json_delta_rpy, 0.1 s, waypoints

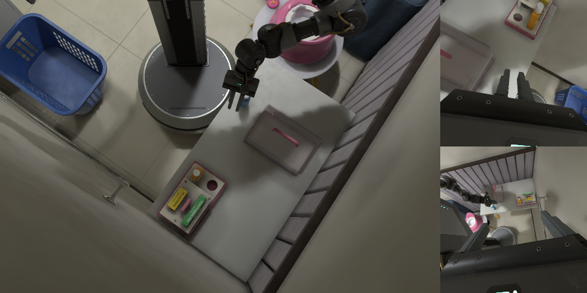R 337 -270 707, 37 60 -71, 85 -52 0, 110. L 364 209 152, 58 -21 -78, -33 -94 1, 17. Base. Camera 730 143 1445, -17 1 -99, 2 100 1

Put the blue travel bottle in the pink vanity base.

{"right": {"position": {"x": -0.2, "y": -0.4, "z": -0.6}, "rotation": {"roll": 0.2, "pitch": 0.2, "yaw": 0.0}}, "left": {"position": {"x": -81.2, "y": 47.6, "z": -7.3}, "rotation": {"roll": 0.2, "pitch": -1.1, "yaw": 0.6}}, "base": {"forward": 0.2, "left": 0.0, "turn_left": 0.0}}
